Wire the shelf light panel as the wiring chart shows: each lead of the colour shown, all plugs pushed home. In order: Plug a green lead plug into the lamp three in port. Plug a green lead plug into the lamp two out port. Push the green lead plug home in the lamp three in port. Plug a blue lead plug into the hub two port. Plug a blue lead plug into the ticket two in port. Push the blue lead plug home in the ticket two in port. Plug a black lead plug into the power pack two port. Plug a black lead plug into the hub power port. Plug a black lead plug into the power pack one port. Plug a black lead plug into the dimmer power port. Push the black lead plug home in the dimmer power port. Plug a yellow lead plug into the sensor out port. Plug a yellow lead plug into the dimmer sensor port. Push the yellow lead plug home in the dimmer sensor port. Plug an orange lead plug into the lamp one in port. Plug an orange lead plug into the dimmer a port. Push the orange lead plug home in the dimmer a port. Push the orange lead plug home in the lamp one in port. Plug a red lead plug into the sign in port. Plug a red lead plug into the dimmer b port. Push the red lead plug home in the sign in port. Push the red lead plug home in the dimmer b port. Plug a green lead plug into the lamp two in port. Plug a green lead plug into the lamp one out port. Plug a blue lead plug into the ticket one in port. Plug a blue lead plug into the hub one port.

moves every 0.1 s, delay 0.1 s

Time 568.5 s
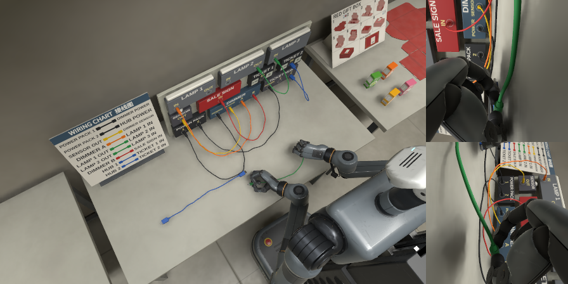C565 R597809390476561575403478488000t517534608i525556609m506545563r486543556e717765348 L540820348422561487533523409000t517465607i525442608m506456573r487460564e560789247

Lm500500497r500500497
Lm500500497
Lm500500497r500500497
Lm500500497r500500497
R496494502500499500500 L498497502499502499500t501493497i499510495m500500497
R490483506 L494486507499505499500t502488495i499514493m500500497r500499498
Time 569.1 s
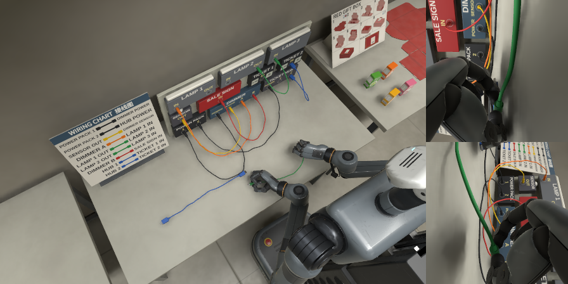C565 R597809390476561575403478487000t517534608i525556609m506545563r486543556e717765348 L540820348422561487533523409000t517465606i525442608m506456568r487460560e560789247

R484473511500498500500 L488472515500509500500t502489495i499512493m500500497
R479468515500497500500 L484463522500512500500t501493497i499509495r500499499e479499505
R475466518499496499500 L482460526500514500500t501494498i499507496m500499498r500499499e475499509
R472466519499496499500 L481460528500516500500t502492497i499509495r500499499e474498510
R470467519500496500500t501507496i500493495 L480462529500517500500t502491496i499510494r500499499e473496512
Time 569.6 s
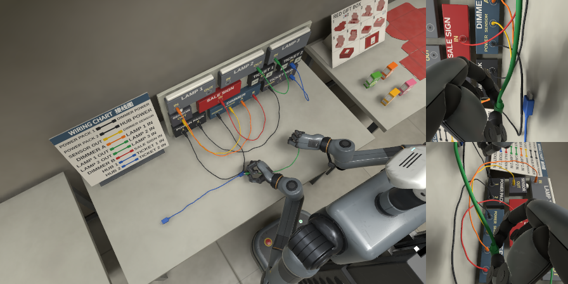C565 R587794397473562574404478483000t517534608i525556609m506545563r486543556e711761364 L533805357421562500517522404000t517465607i525443609m506456564r487459557e552789249

R470468520500496500500t501506497 L479463529500517500500t502489495i499512493r500499499e470494514
R469470521500496500500t501507496 L478464530500517499500t503488494i499513492e466492516
R468471521499496500500t501509496i499491495 L478465532500518499500t503486493i499514491
R468472522499496500500t501507497i499493496 L478466532500519500500
R467473522500495500500t502509496i499491495 L477468532500519499500t503485493i499515490
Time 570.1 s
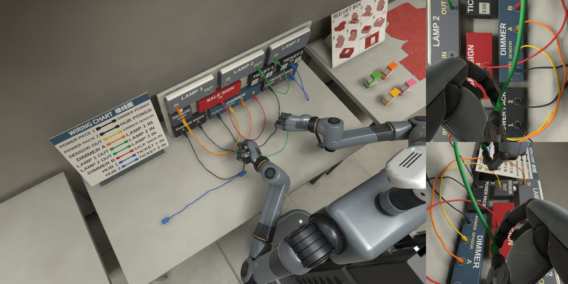C565 R570777409468562571405478476000t516534607i525556609m506545563r486543556e696754385 L522784375426562526484521404000t516465607i525443609m506455563r486457556e534785258

R467474522500495500500t502510495i499490493 L477468532500519499500
R467474522500496500500t503512495i499489493 L477469533500519499500
R467475523500496500500t503513494i499487492 L477470533500519499500
R468476523499495500500t504515493i499486491 L477470532500519499500
R468475522499495500500i499486490 L477470532500519499500
